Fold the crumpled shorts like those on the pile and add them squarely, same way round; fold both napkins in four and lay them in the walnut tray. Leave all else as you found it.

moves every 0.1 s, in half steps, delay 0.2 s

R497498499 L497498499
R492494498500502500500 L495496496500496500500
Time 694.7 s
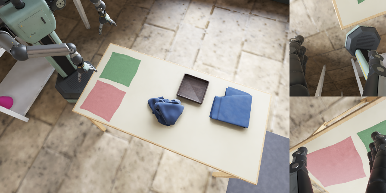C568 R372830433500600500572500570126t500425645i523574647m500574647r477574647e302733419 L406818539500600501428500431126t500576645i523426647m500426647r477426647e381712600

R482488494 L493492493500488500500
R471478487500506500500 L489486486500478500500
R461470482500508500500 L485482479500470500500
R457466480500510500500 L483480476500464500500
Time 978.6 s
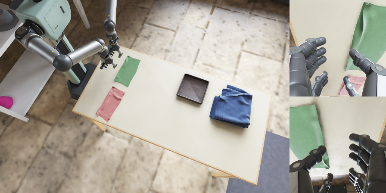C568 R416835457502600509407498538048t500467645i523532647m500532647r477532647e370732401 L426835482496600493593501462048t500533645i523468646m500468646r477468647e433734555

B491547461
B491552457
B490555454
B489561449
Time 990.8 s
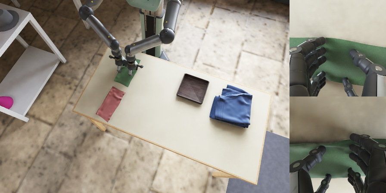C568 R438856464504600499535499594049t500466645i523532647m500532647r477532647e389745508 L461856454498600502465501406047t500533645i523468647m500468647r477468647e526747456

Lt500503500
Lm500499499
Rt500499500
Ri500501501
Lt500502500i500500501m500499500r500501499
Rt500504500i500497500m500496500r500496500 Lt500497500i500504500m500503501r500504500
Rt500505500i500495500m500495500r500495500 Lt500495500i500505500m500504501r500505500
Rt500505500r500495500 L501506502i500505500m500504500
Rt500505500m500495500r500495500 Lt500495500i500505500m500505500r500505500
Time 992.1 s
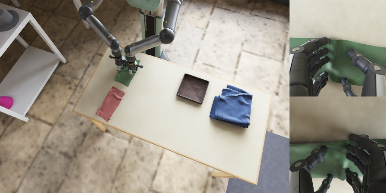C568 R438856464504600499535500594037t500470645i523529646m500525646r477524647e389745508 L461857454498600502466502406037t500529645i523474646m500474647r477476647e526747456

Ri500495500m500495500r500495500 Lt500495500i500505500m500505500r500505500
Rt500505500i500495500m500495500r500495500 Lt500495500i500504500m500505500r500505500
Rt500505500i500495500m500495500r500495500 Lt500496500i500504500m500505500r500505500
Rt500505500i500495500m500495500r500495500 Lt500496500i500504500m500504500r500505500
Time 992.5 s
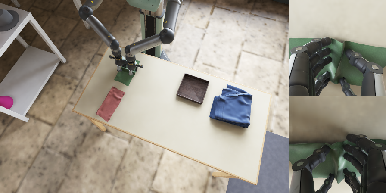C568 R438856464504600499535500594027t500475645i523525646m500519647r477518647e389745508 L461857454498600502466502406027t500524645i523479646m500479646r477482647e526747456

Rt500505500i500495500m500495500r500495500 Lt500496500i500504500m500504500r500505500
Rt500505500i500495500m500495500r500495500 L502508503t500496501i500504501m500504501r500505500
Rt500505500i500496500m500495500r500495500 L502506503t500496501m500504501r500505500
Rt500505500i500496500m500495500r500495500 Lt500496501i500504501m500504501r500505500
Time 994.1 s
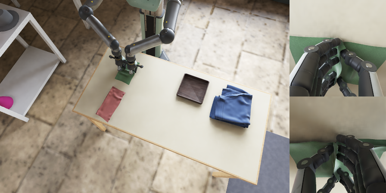C568 R438856464504600499535500594004t500483645i523505647m500505647r477501647e389745508 L461856454498600503465502406002t500513645i523497646m500493647r477499647e526747456

Rt500506498i500499499m500496499r500496498
Rt500510496i500497498m500494497r500494497 Lm500509497
Rt500512495i500495498m500493497r500493497
hold
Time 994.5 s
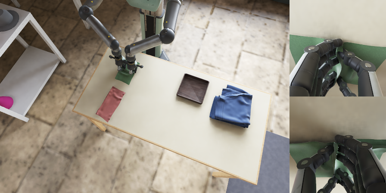C568 R438856464504600499535500594003t500484645i523503646m500505647r477500647e389745508 L461856454498600503465502406000t500510644i523500644m500492647r477500646e526747456

Ri500498499
R498506501500500500500
hold
R499508503
hold
R499506503 L503508501
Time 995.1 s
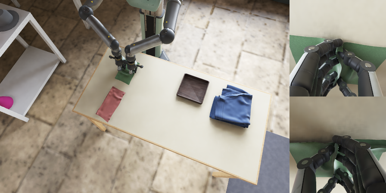C568 R438856464504600499534500594002t500485644i523498644m500505646r477499646e389745508 L461856454498600502465502406000t500510644i523500644m500492647r477501646e526747456

hold
hold
L503506501
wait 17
R498502501 L503500501
R498494501 L504492502498500501500
R499482503 L502482503499500503500
R499472503499500498500 L501472502
R500470504 L504468502499500503500
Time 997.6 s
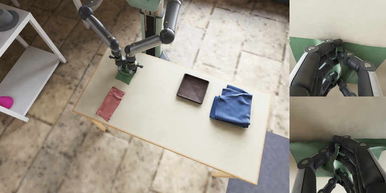C568 R438856464504600499534499594002t500486644i523498644m500505647r477498646e389745508 L461856454498600502465501406000t500509644i523501644m500492648r477501646e527746455

R498470504 L502468503
R499470503 L501470502499500503500
R501470502499502498500 L503472501
R501476502 L503478501
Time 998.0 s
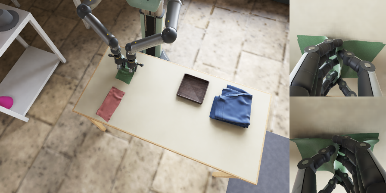C568 R438850464505600498534500594002t500486644i523498644m500505647r477498646e386742509 L461850454495600502465500406000t500509644i523501644m500492648r477501646e530743455

R499484503 L501484502
R499490503 L501490502
hold
hold
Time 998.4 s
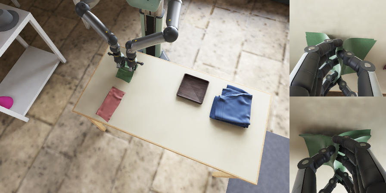C568 R438845464506600498535500594002t500486644i523498644m500505647r477498646e385739510 L461845454495600502465500406000t500509644i523501644m500492648r477501646e531740454

hold
R499492503 L501492502499500503500
R499482503 L501482502
R498472501499500498500 L501472502501500502500
R500466500 L501466502501500502500
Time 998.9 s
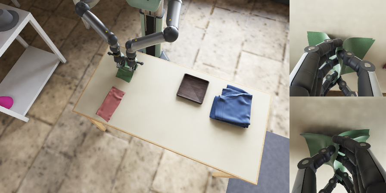C568 R438844464506600498535500594002t500486644i523498644m500505647r477498646e385738510 L461844454494600502465500406000t500509644i523501644m500492648r477501646e532740454

R500462500499500498500 L500462500
R500462500499500498500 L500462500501500502500
R500462500 L500462500502500503500
R499462498499500498500 L499460498
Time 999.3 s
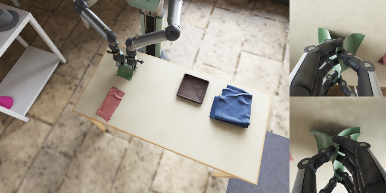C568 R438837463507600497535500594002t500486644i523498644m500506647r477498646e383735511 L461837454493600502465499406000t500509644i523501644m500492648r477501646e534736454

R501462497 L501462497
R500462496 L498464497501500502500
R498462492e503476501 L496464493e497476502
R498464492e504476500 L496466490
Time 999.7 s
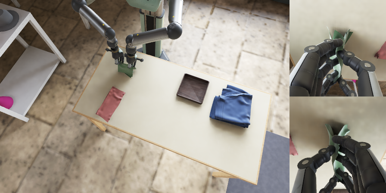C568 R437829463508600497535500594002t500486644i523498644m500506647r477498646e382730513 L461829453491600503465500406000t500509644i523501644m500492648r477501646e536732454

R495466489e504480500 L495466489
R496466486e506482499 L494466487
R495468484e508484498 L495466484
R494470483e508486498 L495468484e489474505
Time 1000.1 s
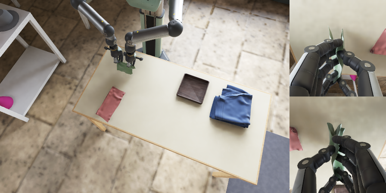C568 R437821460508600497535500594002t500486644i523498644m500506647r477498646e382725513 L460822451490599504465500406000t500509644i523501644m500492648r477502646e536727454

R494476487e506490499 L496476486e487472506
R495482491499500498500e505492497 L496482490e490476506
R498490497 L500490496
R500496500500500500500
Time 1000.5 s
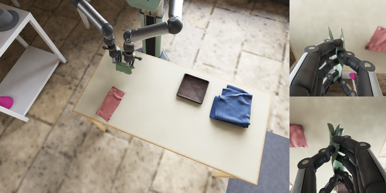C568 R435815456508600497535500594002t500486644i523498644m500506647r477498646e383722513 L458815447490599504465500406000t500509644i523501644m500491648r477502646e535721455

L501498502
hold
hold
hold
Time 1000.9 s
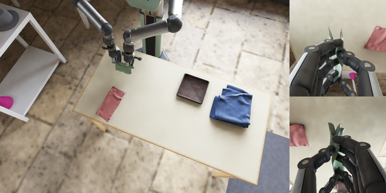C568 R435814455509600497535500594002t500486644i523498644m500506647r477498646e384721513 L458814446490599504465500406000t500509644i523501644m500491648r477502646e535720456

hold
hold
hold
hold
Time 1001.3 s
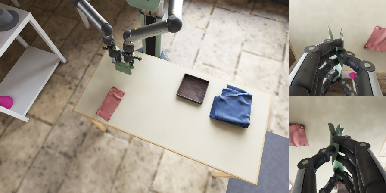C568 R435814455509600497535500594002t500486644i523498644m500506647r477498646e384721513 L458814446490599504465500406000t500509644i523501644m500491648r477502646e535720456

hold
hold
hold
hold
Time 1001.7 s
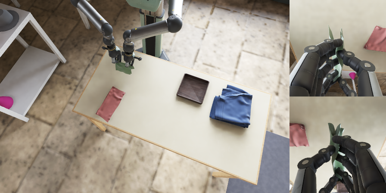C568 R435814455509600497535500594002t500486644i523498644m500506647r477498646e383721513 L458814446490599504465500406000t500509644i523501644m500491648r477502646e535720456

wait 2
B500502500
B501507500
B502514500
B502522499
B503530499
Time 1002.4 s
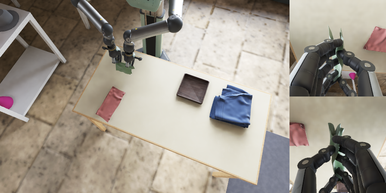C568 R436814455509600497535500594002t500486644i523498644m500506647r477498646e385721512 L459814446491600503465500406000t500509644i523501644m500491648r477502646e536720455

B504537499
R506498501 B505542499
B505547499
B506553499
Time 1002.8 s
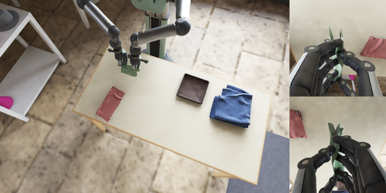C568 R449814448509600497535500594002t500486644i523498644m500506647r477498646e396721507 L472814439491599504465500406000t500509644i523501644m500491648r477502646e547720449

B506557499
B507562499
B507564498
B508568498
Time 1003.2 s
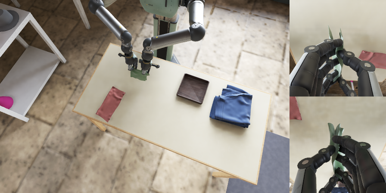C568 R472814436509600497535500594002t500486644i523498644m500506647r477498646e421721494 L496814427491599504465500406000t500509644i523501644m500491648r477502646e572720435

B508570499
B508569499
B508570498
B507569498
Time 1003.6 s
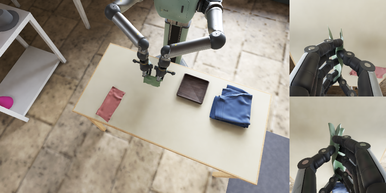C568 R496814423509600497536500593002t500486644i523498644m500506647r477498646e442721483 L519814414490599504464500407000t500509644i523501644m500491648r477502646e592720425

B507568499
B508568499
B507564498
B507560498
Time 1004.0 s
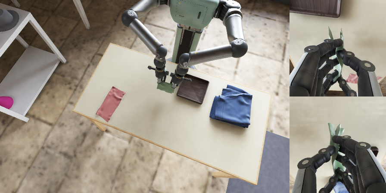C568 R522814410509600497536500593002t500486644i523498644m500506647r477498646e469721469 L545814400490599504464500407000t500509644i523501644m500491648r477502646e619720410

B506556499
B506552499
B505545499
B504540499
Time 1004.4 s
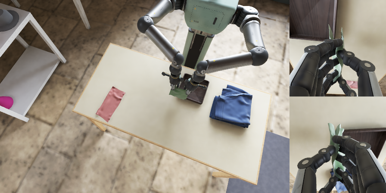C568 R545814397508600497536500593002t500486644i523498644m500506647r477498646e492721457 L568814387490599504463500407000t500509644i523501644m500491648r477502646e642720397

B503533499
B503527499
B503519500
B502512500
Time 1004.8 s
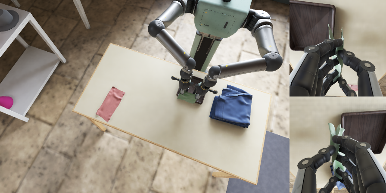C568 R560814390508600497537500593002t500486644i523498644m500506647r477498646e508721449 L583814380490599504463500407000t500509644i523501644m500491648r477502646e658720388

B500506500
hold
hold
hold
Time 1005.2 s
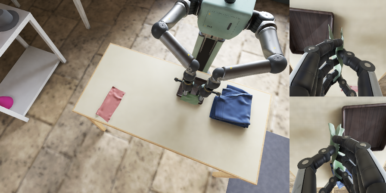C568 R564814387508600497537500593002t500486644i523498644m500506647r477498646e513721446 L587814377490599504463500407000t500509644i523501644m500491648r477502646e663720385

hold
hold
hold
hold
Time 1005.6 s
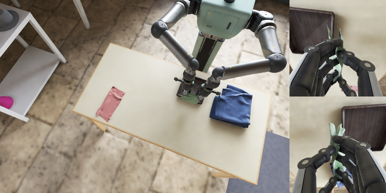C568 R563814388509600496537500593002t500486644i523498644m500506647r477498646e513721446 L586814378491599504463500407000t500509644i523501644m500491648r477502646e663720385

hold
hold
hold
hold
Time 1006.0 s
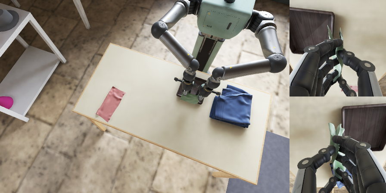C568 R563814388509600497537500593002t500486644i523498644m500506647r477498646e513721446 L586814378491599504463500407000t500509644i523501644m500491648r477502646e663720385

hold
hold
hold
hold
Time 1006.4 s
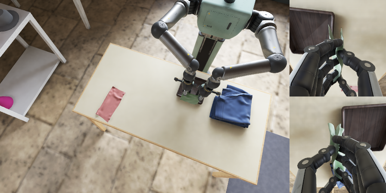C568 R563814387509600497537500593002t500486644i523498644m500506647r477498646e513721446 L586814378490599504463500407000t500509644i523501644m500491648r477502646e663720385

hold
hold
hold
hold
hold
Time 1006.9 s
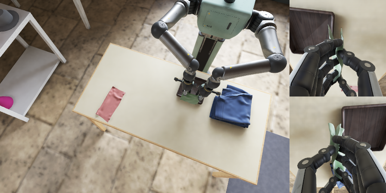C568 R563814388509600497537500593002t500486644i523498644m500506647r477498646e513721446 L586814378490599504463500407000t500509644i523501644m500491648r477502646e663720385

R498500497 L498500497
R496502490 L496502490
R495506484 L495506484
R492508479 L493510481
R492512479499502498500 L493514481
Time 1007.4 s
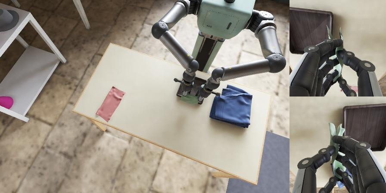C568 R563815386509600497537500593002t500486644i523498644m500506647r477498646e514721446 L586815376491599504463500407000t500509644i523501644m500491648r477502646e662720385

R491516482 L495516484
R493520488 L495520489
R496524493 L498524492
R498526497 L500526496
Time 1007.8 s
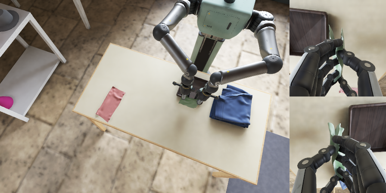C568 R561818381510599496538500593002t500486644i523498644m500506647r477498646e516723444 L584818372491599504463500407000t500509644i523501644m500491648r477502646e660722385

R500526500 L503526501
R502526508 L504526507
R505522516 L507522515
R509514523 L509516523498500501500
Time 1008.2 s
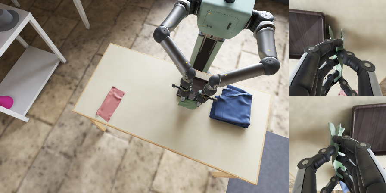C568 R560824380509599496538500593002t500486644i523498644m500506647r477498646e517727443 L584824371491599504463500407000t500509644i523501644m500491648r477502646e658725385

R511508529498500501500 L511508526
R512504530 L513504529498500501500
R511504529497500499500 L512502530498500501500
R511504529496500500500 L511502529498500501500
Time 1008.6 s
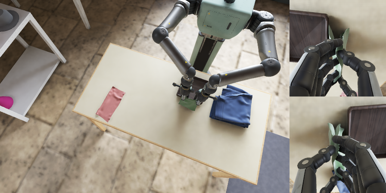C568 R562828385509600496537501593002t500486644i523498644m500506647r477498646e515729444 L585828375490599503463499407000t500509644i523501644m500491648r477502646e660728384

R511504529 L511504529497500502500
R511504529498500501500 L512506530
R512504528497500502500 L512506528497500499500
R513506529 L512506528496500500500
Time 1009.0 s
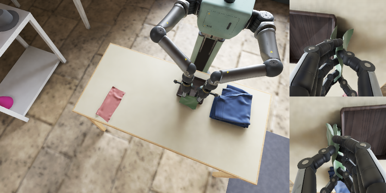C568 R564829391509599494537503593002t500486644i523498644m500506647r477498646e512730446 L588829381489599501463497407000t500509644i523501644m500491648r477502646e664728384

R511508529498502501500 L512506528
R511508529496502500500 L511508529497500502500e504502500
R511508529494500501500 L511510529497500502500e504502500
R510510527495500503500e498502501 L512510528497500502500
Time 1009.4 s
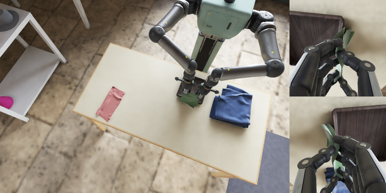C568 R567831396507599491538505592002t500486644i523498644m500506647r477498646e510731447 L590831387488599499463494407000t500509644i523501644m500491648r477502646e666729384

R510512527497500502500e500502500 L511512526495500503500
R511514526497500502500 L511512526494498501500
R510514524496500500500 L510512524496498500500
R508510521496500500500 L507510519497500502500
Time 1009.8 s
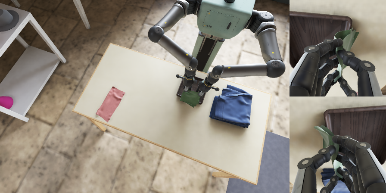C568 R569833402506599488538509592002t500486644i523498644m500506647r477498646e509732448 L592833392486599495463490408000t500509644i523501644m500491648r477502646e667730383

R505506516497500502500 L507508515
R502502508 L505504509
hold
R499500503
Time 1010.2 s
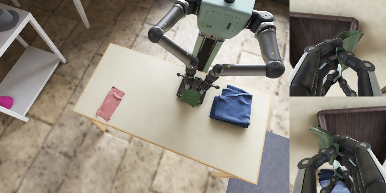C568 R571836405505599485538512592002t500486644i523498644m500506647r477498646e508734448 L594836396486599493463488408000t500509644i523501644m500491648r477502646e668732383

hold
hold
hold
R504500507 L502502508497500499500
R506504513498500501500 L506506513496500500500
